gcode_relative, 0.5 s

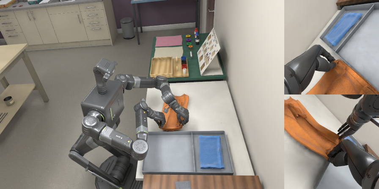R 361 99 89, 4 3 -100, 90 42 5, 0, tips 14 38 125, 21 50 126, 3 51 125, -12 47 122, -28 49 109. L 511 137 89, -4 1 -100, -100 8 4, 0, tips 15 -39 125, 22 -52 126, 8 -51 127, -13 -47 122, -28 -49 109. Base. Camera 804 -1028 1305, -34 71 -61, 93 34 -13

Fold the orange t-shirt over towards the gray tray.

T1 G91 G1 X-1.2 Y-49.2 Z2.1
T2 G91 G1 X-2.2 Y-49.9 Z1.5
